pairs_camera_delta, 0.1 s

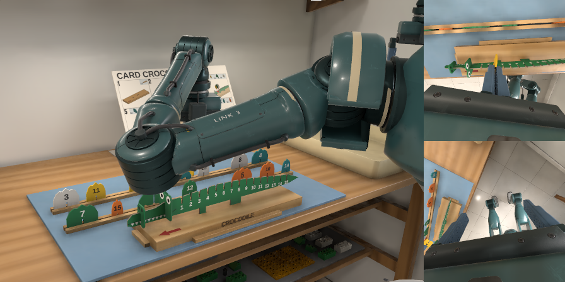R 468 -146 970, -5 95 31, 97 12 -21, 110. L -44 21 908, -5 94 33, 94 -6 32, 2. Base. Camera 469, 4 -95 -31

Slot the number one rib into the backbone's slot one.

R: position x=+0 y=+0 z=+0 rotation rx=+0.0 ry=+0.0 rz=+0.0 | L: position x=-12 y=+25 z=-34 rotation rx=-0.1 ry=-12.3 rz=-4.3 grip=-2 | base forward=+0 left=+0 turn_left=+0.0
